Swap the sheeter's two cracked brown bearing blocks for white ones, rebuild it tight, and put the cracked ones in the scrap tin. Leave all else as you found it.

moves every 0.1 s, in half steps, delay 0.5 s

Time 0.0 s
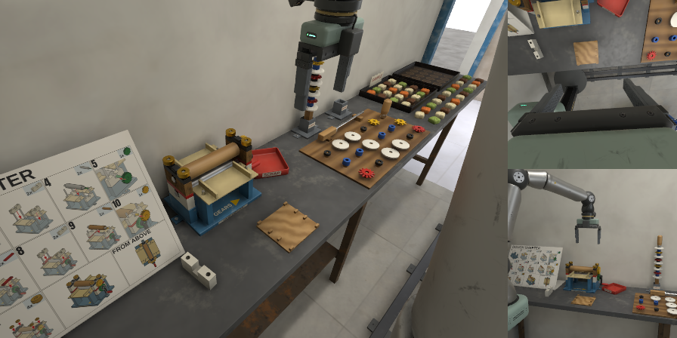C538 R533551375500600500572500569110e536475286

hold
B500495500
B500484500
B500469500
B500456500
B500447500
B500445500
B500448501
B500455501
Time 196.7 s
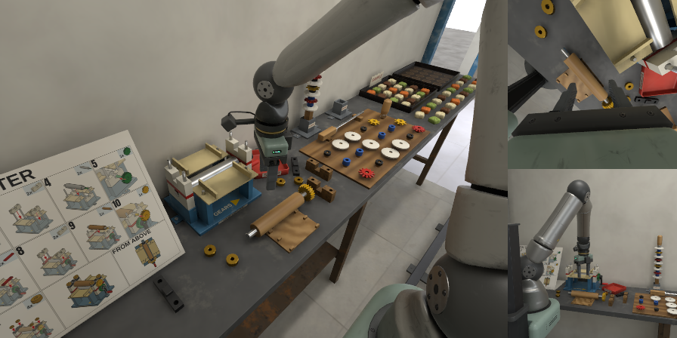C538 R515609380500600500468500595058e573491344

hold
hold
R500500500
R500502500
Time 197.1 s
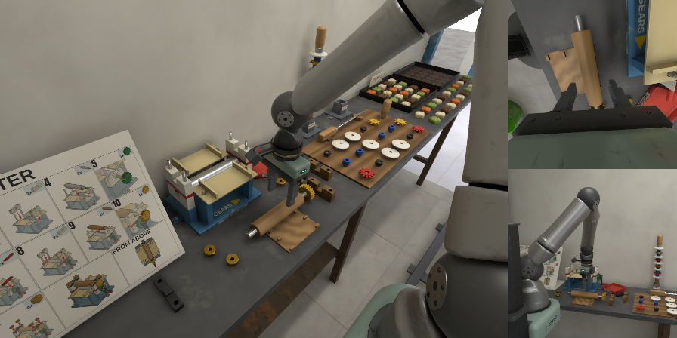C538 R520620380500600500435500576058e577496350

R500510498
R502522496
R502540496e495520522
R502552496e490528530
R502546498
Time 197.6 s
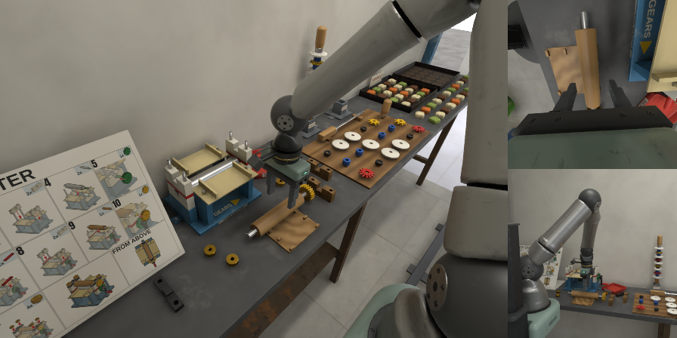C538 R520621380500600500431500572058e577498352

R500532498
R500520500
R500512500
hold
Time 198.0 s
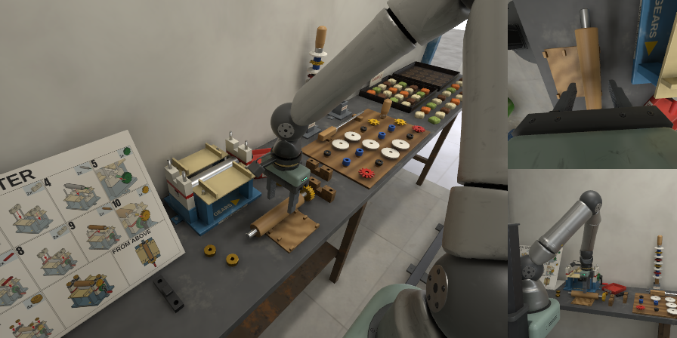C538 R521628379500600500431500572058e575502356

hold
R500500500500500502460
R500500500500500502460
R500500500500500500460
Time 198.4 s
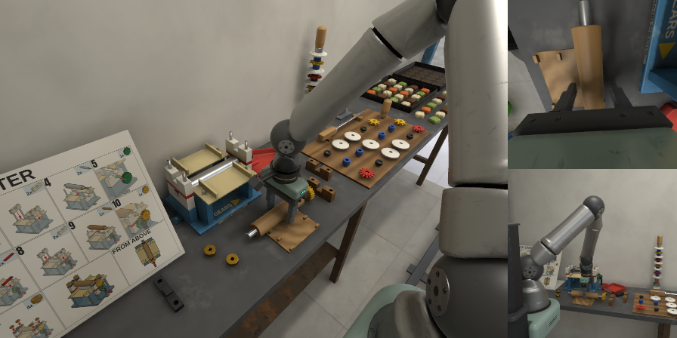C538 R521634379500600500431500572058e573505359

hold
hold
hold
hold
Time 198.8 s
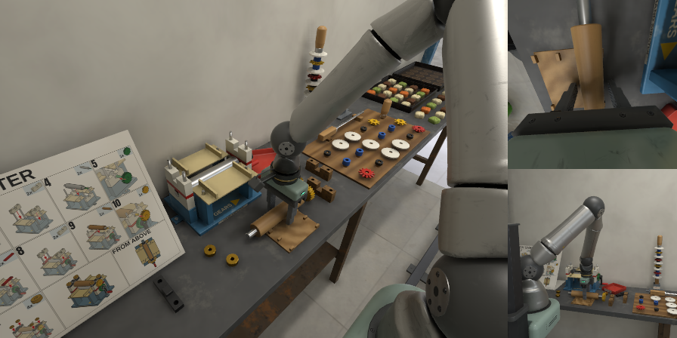C538 R521635379500600500431500572040e573505359

hold
R500490500
R500476500
R500458500
R500440500
R496422502
R490408505e523462453
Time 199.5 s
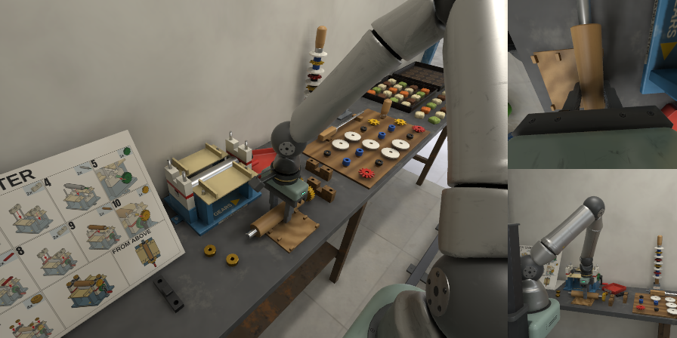C538 R521635379500600500431500572037e573505359

R475396513e514464457
R461392520e500470464
R440400527e485484483
R426414532e470500504
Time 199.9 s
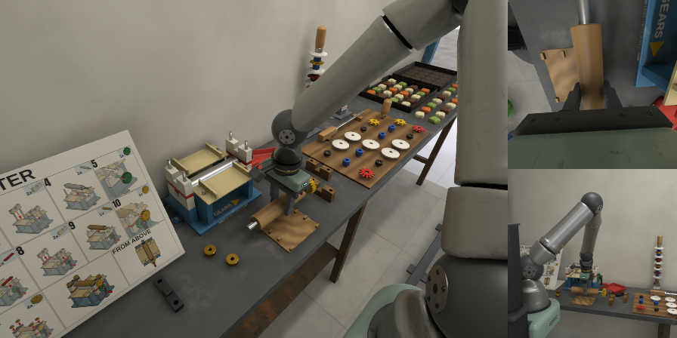C538 R521626379500600500431500572037e576500354

R412430539e457512526
R401446545e444524539
R399466547e433536546
R402484543e431542548
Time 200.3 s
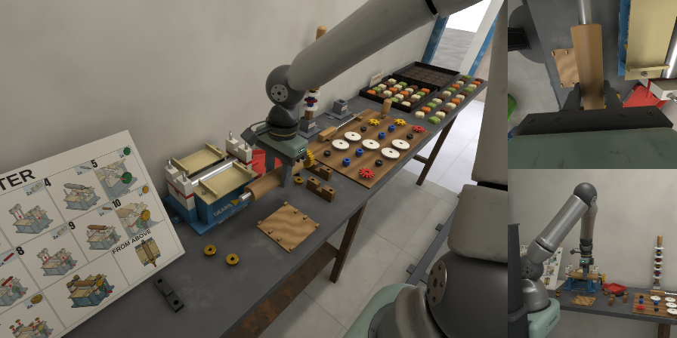C538 R516604381500600500431500572037e578492344

R420502536502500500500e438542541
R440518529
R469526514
R492528506
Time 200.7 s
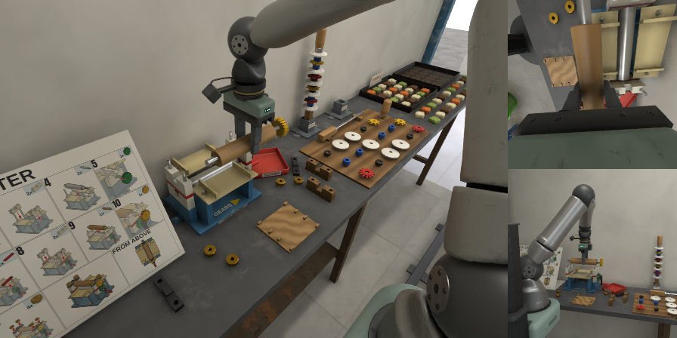C538 R497588389500600499431500572037e569494349

R502516500
hold
hold
R500498500
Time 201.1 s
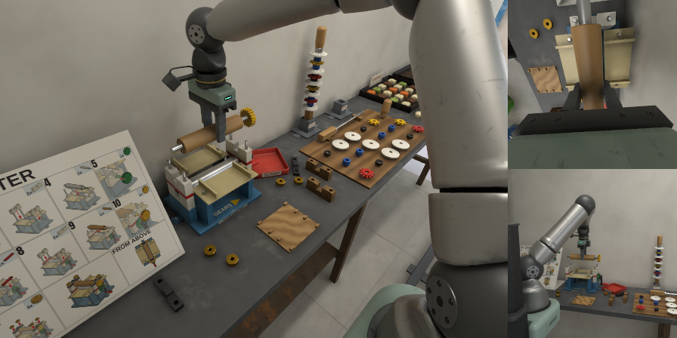C538 R477588398500600500431500572037e554504358

hold
R500504500
R500516500
R500534500
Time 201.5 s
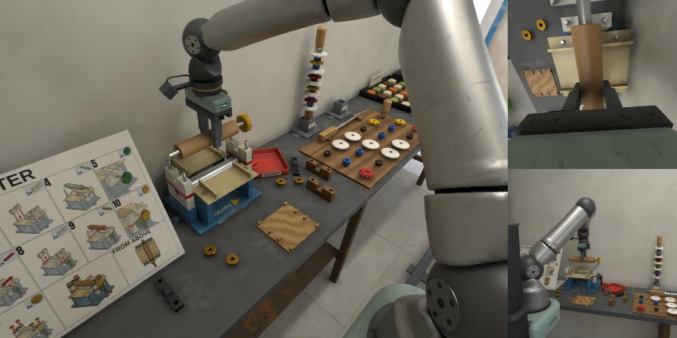C538 R477591398500600500431500572037e554505359

R500552500
R500556500
R500546500
R500532498
R500522498
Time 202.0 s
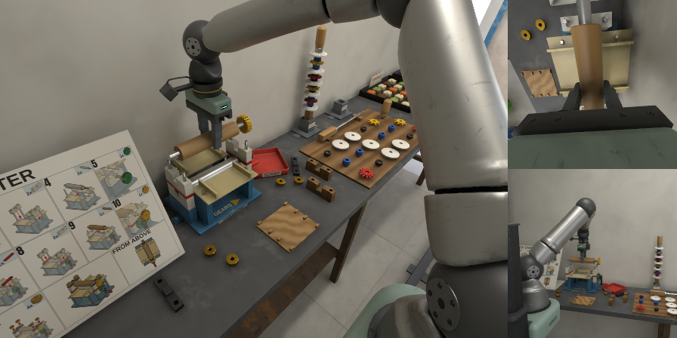C538 R477594398500600500431500572037e553506360

R500514500
hold
R502500500
hold
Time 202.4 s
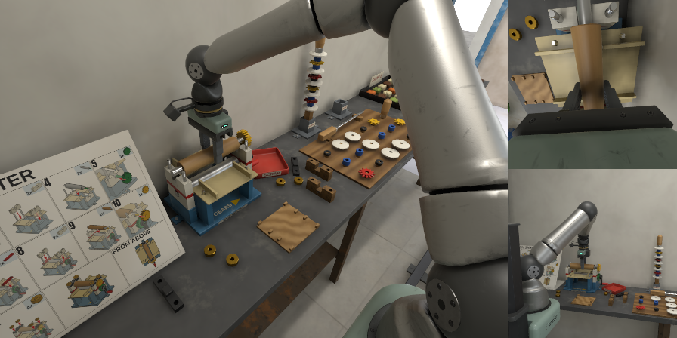C538 R477606398500600500431500572037e552510363

hold
R500502500500500500515
hold
hold
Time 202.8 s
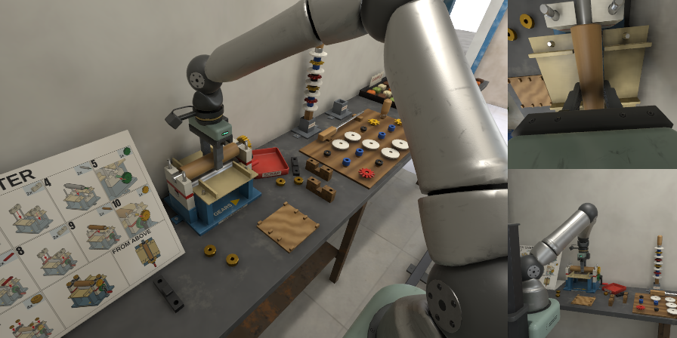C538 R477608398500600500431500572037e551511364

hold
hold
hold
R500494500
R500486500
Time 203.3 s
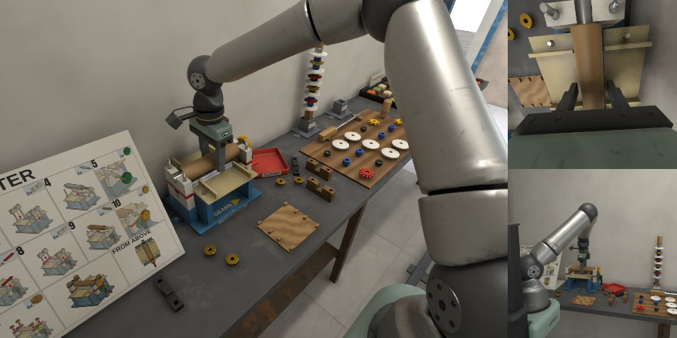C538 R477609398500600500431500572052e552511364

R500474500e508494498
R500464500
R500454500
R504446502500500500481
R533450520500506500500
R566462538500514500500
R587476551500522500500
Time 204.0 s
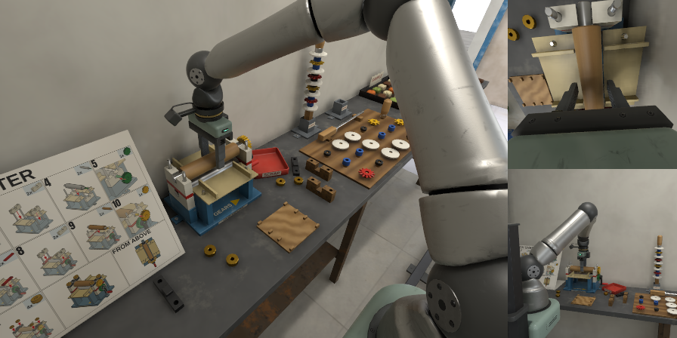C538 R477605398500600500431500572052e552510363

R599488558498526500500e556494495
R605498562500528500500e556502499
R605508562500528500500e550504501
R601518558500528498500e544510504
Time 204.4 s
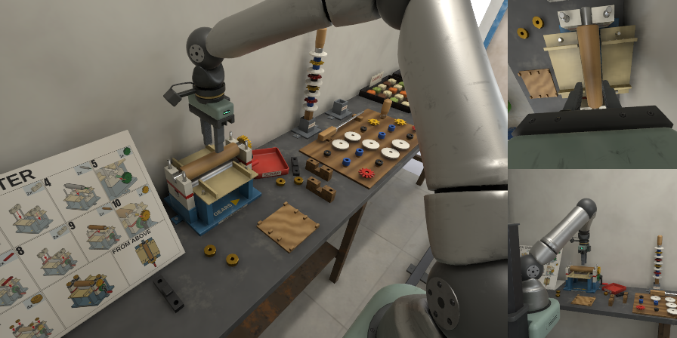C538 R480594400500600500432500574033e556505360

R601532558500528498500
R595546555500528500500
R587560551500528500500
R574576542500528500500
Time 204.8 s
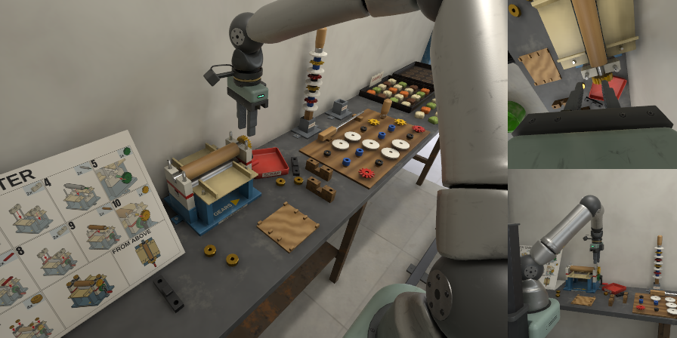C538 R501591412500600500448500585033e568503358

R556586533500528500500
R537582522502526500500
R519570511502526498500e503532520
R508550504500524498500
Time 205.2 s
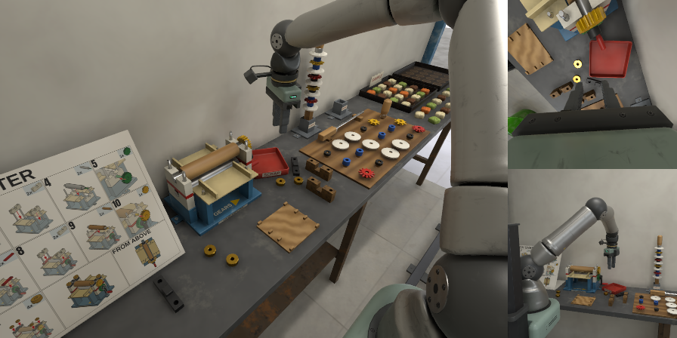C538 R526600427500600500470500595033e579509362

R502534502500518500500
R500516500
R500504498500502500500
hold
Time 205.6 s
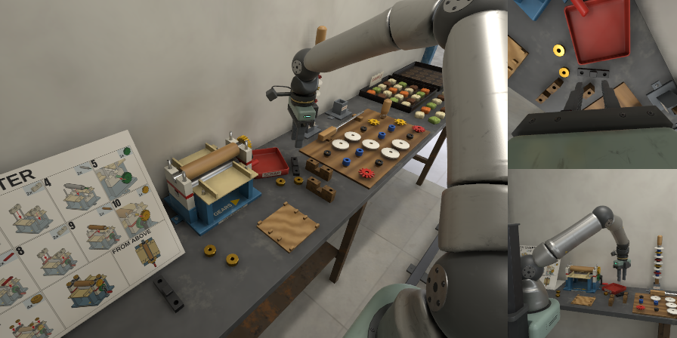C538 R536616433499600500488500599033e581516366

hold
R498506500
R498518500
R500532498
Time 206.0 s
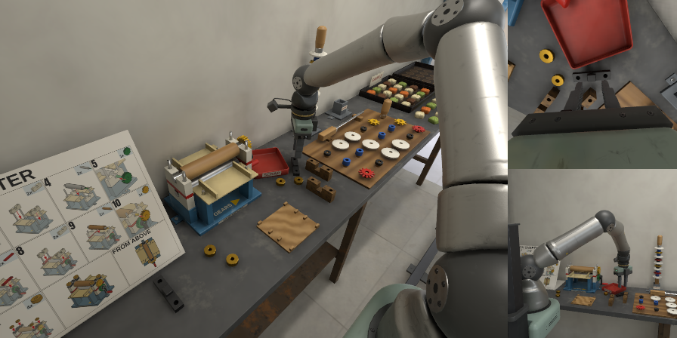C538 R537624434500600500501500600033e580520369

R500540498
R500534500
R500524500
R500516500
R500510500
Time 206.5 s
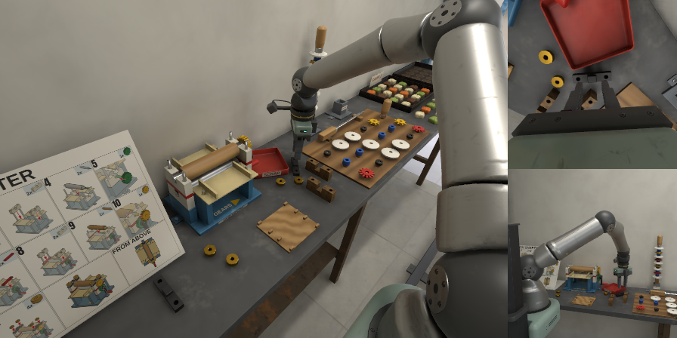C538 R537627434500600500502500600033e580522370

hold
hold
R500500500500500500467
hold
